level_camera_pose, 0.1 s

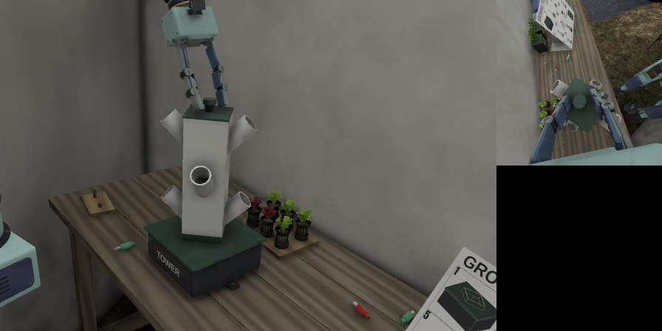R -62 245 897, 33 87 -37, -76 1 -65, 52. Base. Camera 653, 3 40 92, 100 -7 0
R484561474533587463424501435052 B500500500

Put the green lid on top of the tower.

R484554478533587463424501435052
